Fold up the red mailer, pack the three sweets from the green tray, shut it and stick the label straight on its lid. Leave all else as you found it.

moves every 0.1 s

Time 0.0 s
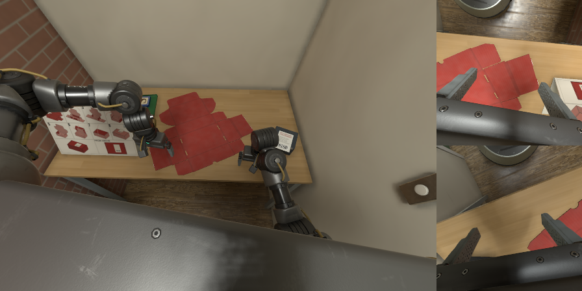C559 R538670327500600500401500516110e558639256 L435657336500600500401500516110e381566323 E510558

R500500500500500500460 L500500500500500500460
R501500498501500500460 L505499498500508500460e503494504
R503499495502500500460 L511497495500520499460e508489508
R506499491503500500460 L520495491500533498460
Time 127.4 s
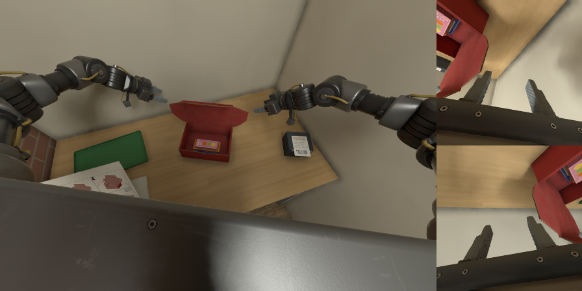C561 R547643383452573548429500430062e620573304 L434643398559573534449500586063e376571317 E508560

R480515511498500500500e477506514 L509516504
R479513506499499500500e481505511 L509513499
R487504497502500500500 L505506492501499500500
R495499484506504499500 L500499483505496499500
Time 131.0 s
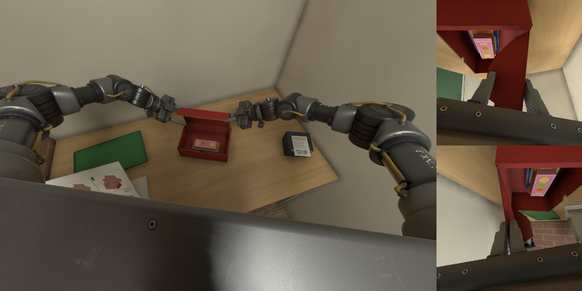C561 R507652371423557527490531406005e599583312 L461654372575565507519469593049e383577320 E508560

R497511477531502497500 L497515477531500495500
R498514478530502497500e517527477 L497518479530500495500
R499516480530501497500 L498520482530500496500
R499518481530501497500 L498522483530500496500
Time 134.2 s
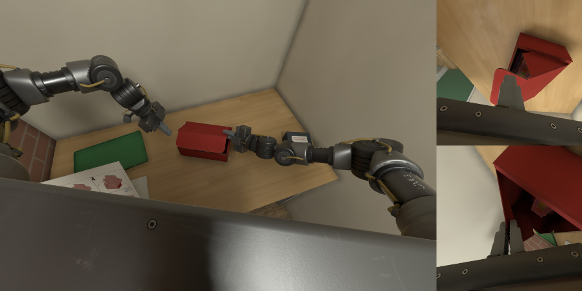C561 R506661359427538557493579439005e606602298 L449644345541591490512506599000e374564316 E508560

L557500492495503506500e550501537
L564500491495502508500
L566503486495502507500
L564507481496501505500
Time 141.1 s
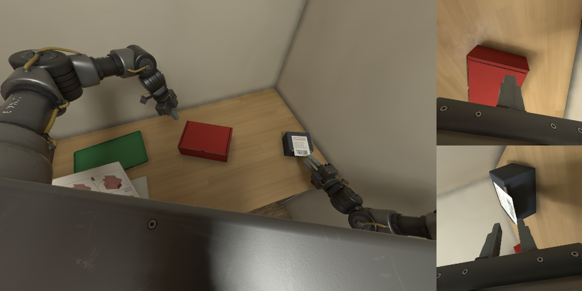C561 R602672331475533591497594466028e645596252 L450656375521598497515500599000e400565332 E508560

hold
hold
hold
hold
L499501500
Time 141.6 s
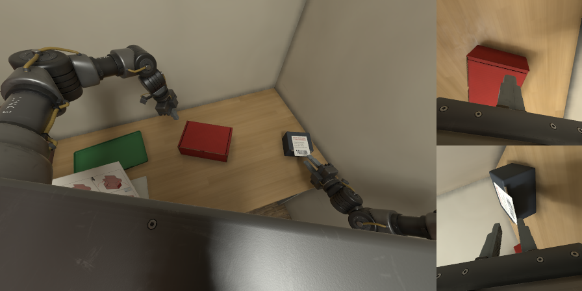C561 R601672331475533591497594466028e645596252 L449656375520598497515500599000e400565333 E508560

hold
hold
hold
R499506506
R498512512
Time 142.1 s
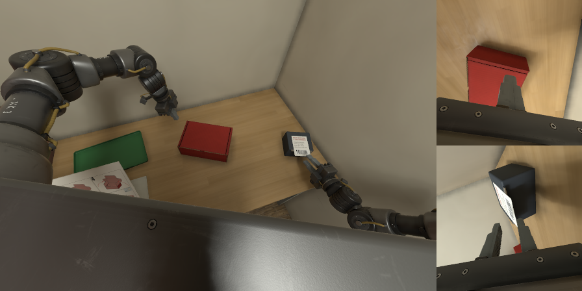C561 R601673333475532591497594466028e644597253 L449656375520598497515499599000e400565333 E508560

R498513516
R500510517500500499500
R502505516
R501502513500500500472
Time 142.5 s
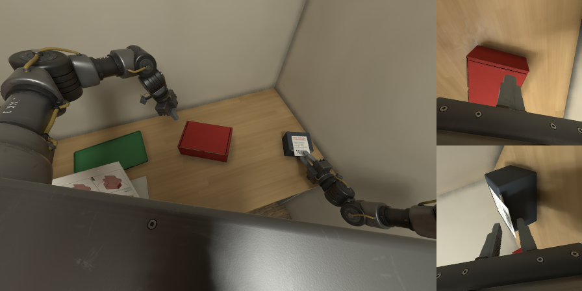C561 R601677339475532591498594466028e641600256 L449656375520598497515500599000e400565332 E508560

R501498507
R500496503500500500500 L500500500
R500496501
R500497500
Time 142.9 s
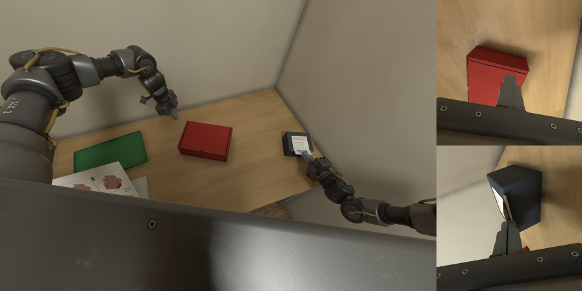C561 R601676341475532591498594466000e641600257 L449656375520598497515499599000e400565333 E508560

R501496500501500500500
R500491499502500500500
R499485499505500499500
R499482498506500499500
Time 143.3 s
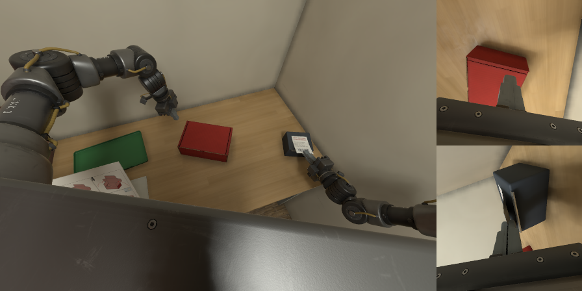C561 R601672340475529593498595470000e642599256 L449656375520598497515500599000e400565332 E508560

R498487499e502498501
R499494500502500500500
hold
hold
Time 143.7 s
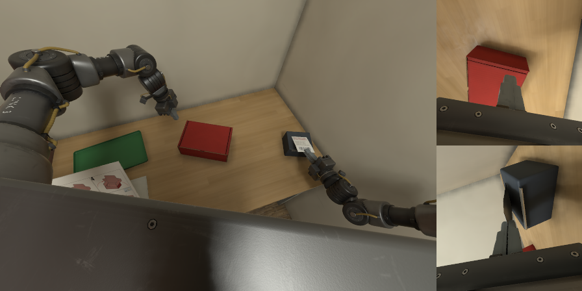C561 R601669340475526593499596473000e642598257 L449656375520598497515500599000e400565332 E508560

hold
R489489503504500500500
R477479509507500500500
R459478517
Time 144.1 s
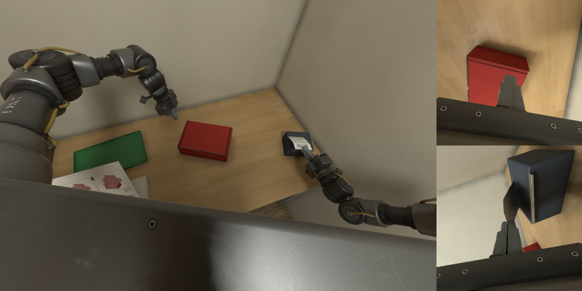C561 R595664343475521595498598478000e641599258 L449656375520598497515499599000e400565333 E508560

R448485522e483511523
R439488525e477513529
R439490525499500500500e474514530
R438489522496501500500e473513529
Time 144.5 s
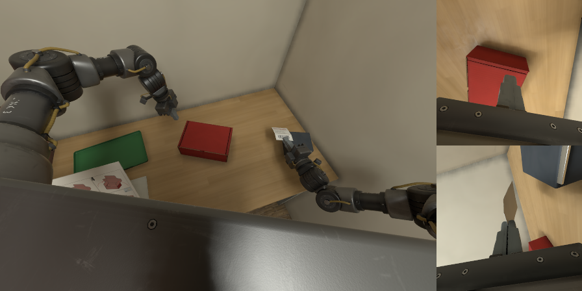C561 R572660352475521595498598478000e633604267 L449656375520598497515500599000e400565332 E508560

R438490517493502501500e472512529
R437489513491503501500e470510529
R437489511489503501500e466510530
R436489510488503502500e463509531
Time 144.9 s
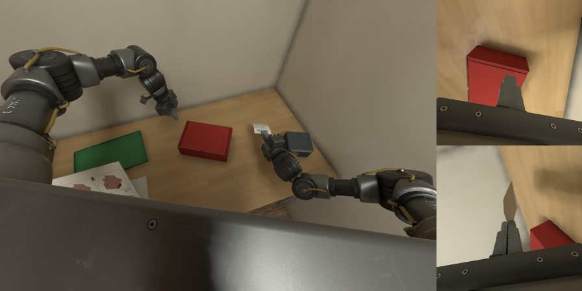C561 R547655357479533592496594466000e621608279 L449656375520598497515499599000e400565333 E508560

R435489511487503502500e458508533
R435490510487504502500e454506532
R435489510487504501500e451505529
R437490509488504501500e450507523
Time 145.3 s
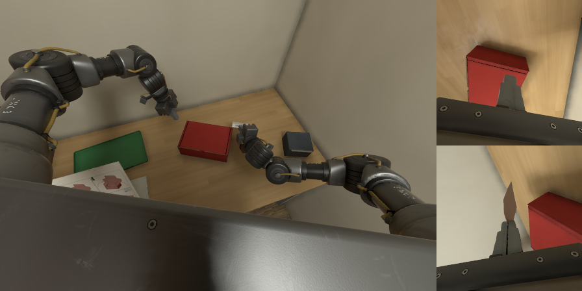C561 R521651361482548586492586450000e603611291 L449656375520598497515500599000e400565332 E508560

R437490508489503502500e447512515
R436496502491502502500e443513510
R439504494493501501500e444511507
R446508490496500501500
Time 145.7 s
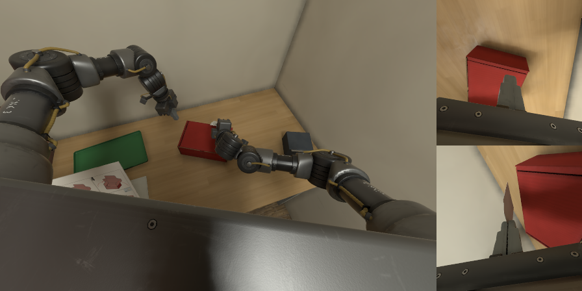C561 R497651361484557580489580441000e581615296 L449656375520598497515500599000e400565332 E508560

R458507491497500500500
R476504494
R491502497
hold
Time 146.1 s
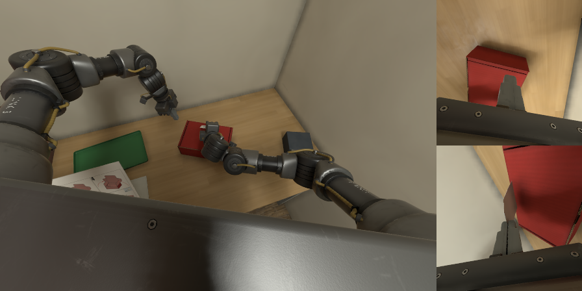C561 R488652359484559579489579439000e571616297 L449656375521598497515500599000e400565333 E508560

hold
hold
R500506500 L509502500499500500500
R500512500500500501500 L520505500498501501500
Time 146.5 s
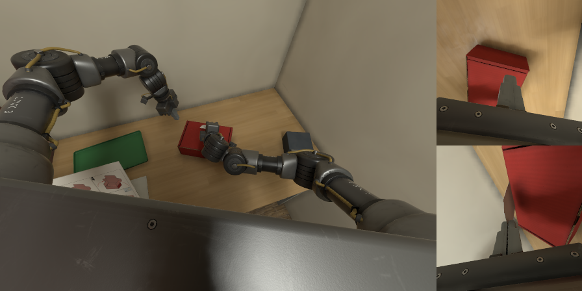C561 R488653359484559579489579440000e571617296 L450656375521598497515500599000e401565333 E508560

R500514498 L533509500496501502500
R501510497 L540510500496501503500
R500509494 L543511501496501502500e549504511
R499510491 L543511500496502502500
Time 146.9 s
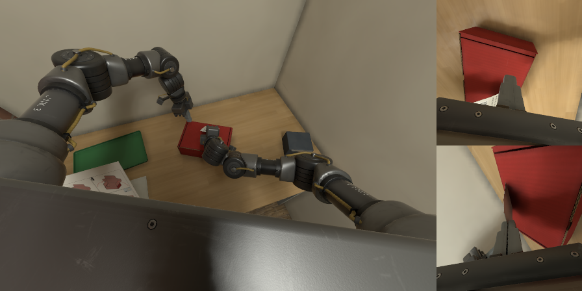C561 R488658357483559579488579439000e570618295 L466661375518598490517507598000e416568337 E508560

R497514488 L541511500496502502500
R497517488 L541512498497501503500
R498520489 L538517495499501504500
R498521491 L535521490500501505500
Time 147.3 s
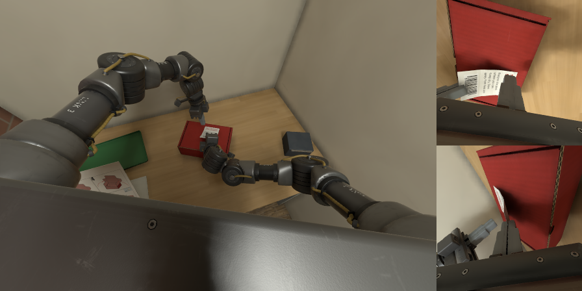C561 R487664354483558579488579440000e569619294 L480665375514598487518511598000e439571339 E508560

R499520494 L529522488501501505500
R499517497 L524518489501500504500
R500511499 L514513494501500502500
L506509498
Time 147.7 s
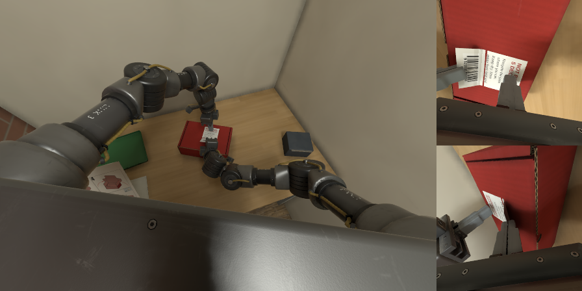C561 R487671352483558579488579440000e567621291 L490673371509599487518511598000e451576336 E508560

L500506500
R500500500 L500505500
L500505500
R500500500500500500513 L500505500
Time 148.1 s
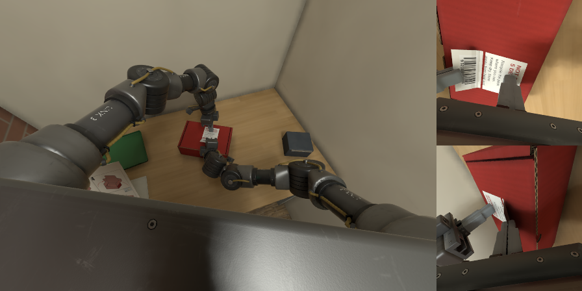C561 R487671352483558579488579440000e567621291 L490675371508599488518511598000e453577336 E508560

hold
hold
hold
hold
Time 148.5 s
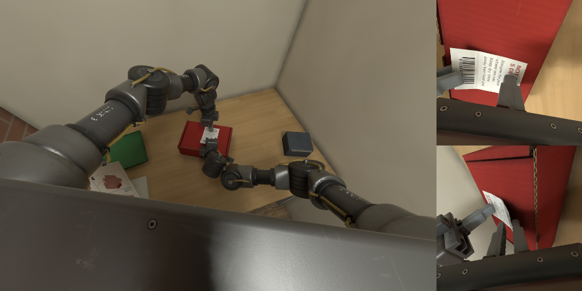C561 R487671352483558579488579440013e567622291 L490675371508599488518510598000e453578336 E508560

hold
hold
hold
hold
R500500502
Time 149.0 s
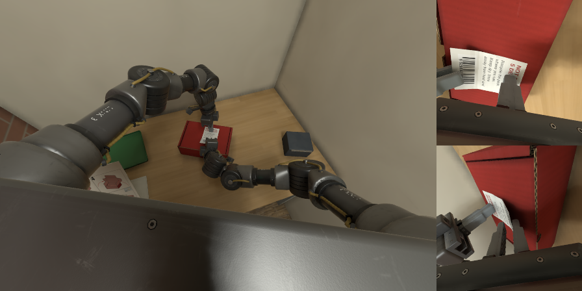C561 R487671352483558579488579440013e567622291 L490675371508599488518510598000e453578336 E508560

hold
hold
hold
R499498492
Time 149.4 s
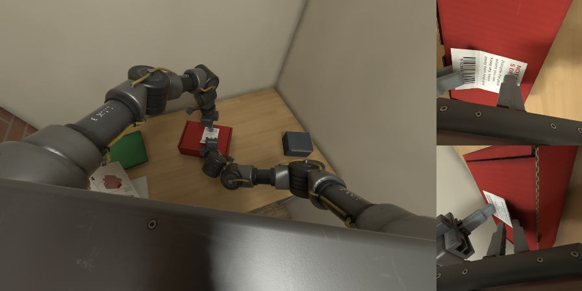C561 R487671352483558579488579440013e567622291 L490675371508599488518510598000e453578336 E508560

R497495484
R495490478
R498486478 L500502500
R516481482502498501500 L500497500
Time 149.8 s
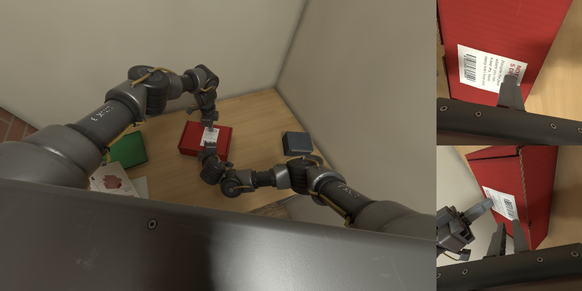C561 R486666344483558579488579440013e566619294 L490675371508599488518510598000e453578336 E508560

R537478489504495503540 L499493497500500500500
R552482496504494504540e554474517 L497494484502500500500
R554488500502495504540 L495498470505500499500e448507504
R554493503501496503539 L494501471e456511500
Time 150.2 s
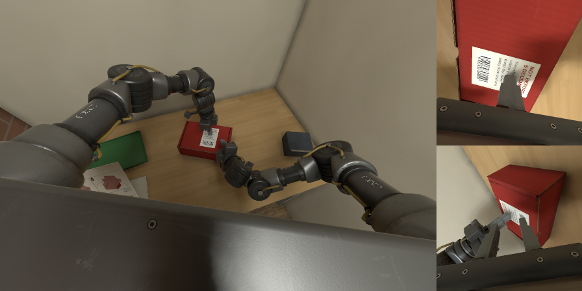C561 R505660342474554580489581442043e584610300 L488673363509599492518506598000e441577337 E508560

R554494504501495503500 L496502485502500499500
R558494505501495503500e567475487 L499504496
R562495505501495503500e565469486 L502505500500500500500
R554496504501496503500e553470486 L502505500
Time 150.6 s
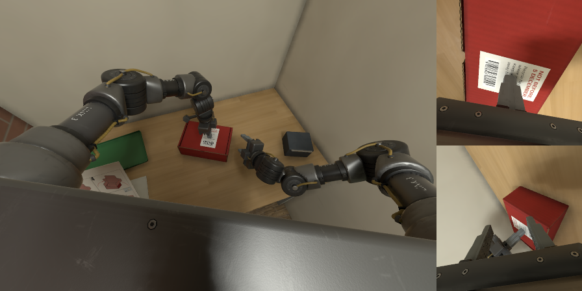C561 R528658344467552579489581442061e610601295 L488675361509599493518505598000e436580336 E508560

R543496503501497503500e542475486 L500504500
R525497501500498502500e526484490 L499499500
R511499501 L499493499
L497492487502500499500
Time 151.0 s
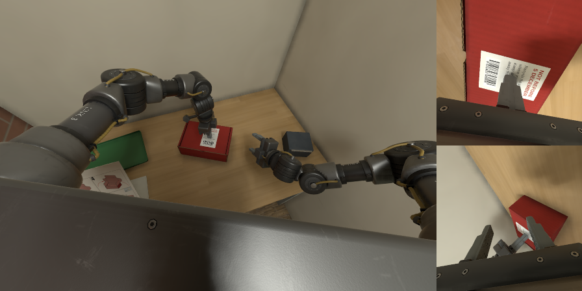C561 R537657345464551578489581442061e622594291 L489674362509599493518505598000e436580337 E508560

L494496471505500499500
L492502468
L496503482
L499504496
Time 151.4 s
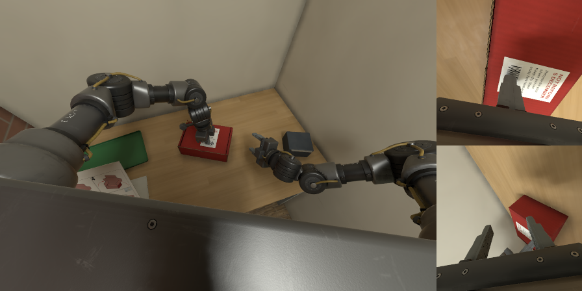C560 R537657345464551578489581442061e622594292 L487674352510599498518500598000e428582336 E508560

L501506501500500500500
L501506501
L500505500
hold
